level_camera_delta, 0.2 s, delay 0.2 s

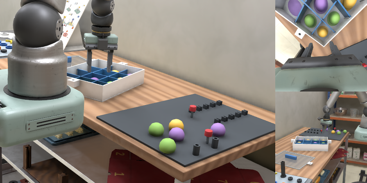R -103 385 1404, 0 100 1, 96 0 27, 58. Base. Camera 499, 3 31 95, 100 -8 0

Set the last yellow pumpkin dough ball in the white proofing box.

R572498430499500500500 B500500500
